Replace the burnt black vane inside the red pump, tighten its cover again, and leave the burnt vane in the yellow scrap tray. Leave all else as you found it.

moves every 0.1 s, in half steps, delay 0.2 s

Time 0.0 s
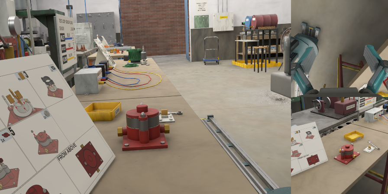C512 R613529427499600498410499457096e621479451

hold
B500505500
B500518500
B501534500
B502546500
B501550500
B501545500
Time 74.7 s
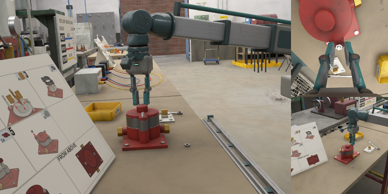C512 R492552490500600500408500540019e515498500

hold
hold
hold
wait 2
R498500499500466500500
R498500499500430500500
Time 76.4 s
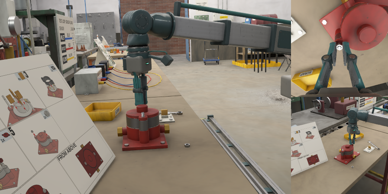C512 R492551490500600500475500403013e515498500

R500500500501338498500
R502500501501338498500
R502500501500340500500
R500500503500340500500
R500500503500340500500
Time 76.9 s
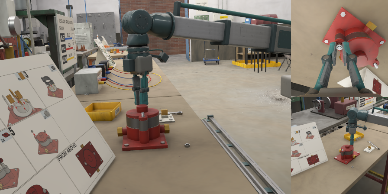C512 R492551490500600500568500427013e514498500

R500500503500340500500
R499500502500340500500
R499500502500342500500
R499500502502354501500
R499500502502370501500
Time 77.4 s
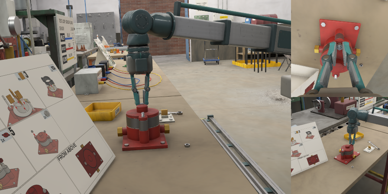C512 R492551490500600500593500538013e515498500

R499500502500398500500
R499500502500426500500
R499500502500456500500
hold
hold
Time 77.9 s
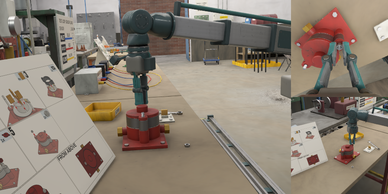C512 R492551490500600500548500588013e515498500

hold
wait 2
R499496502
R499492502
R499490502
hold
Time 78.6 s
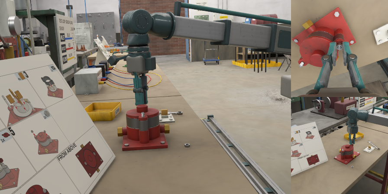C512 R492551490500600500544500590013e515498500

hold
hold
hold
R499480502
R504464501500498500500
R527468502500492500500
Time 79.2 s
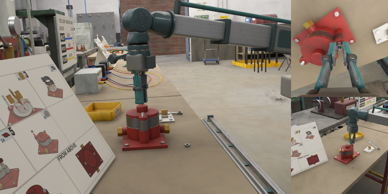C512 R492550490500600500545500589013e515497500

R556492503500486500500
R584528504500476500500
R600560508500468500500
R608580507500462500500
R608588507500462500500
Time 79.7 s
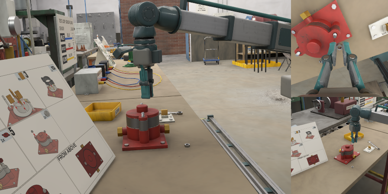C512 R499547490500600500539500592013e521495501

R594592508500468500500
R574590506498478499500
R547582504498486499500
R524568500
R510544501500498500500
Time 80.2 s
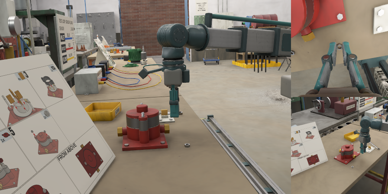C512 R520566492500600500516500599013e542513504

hold
hold
R500502500
hold
hold
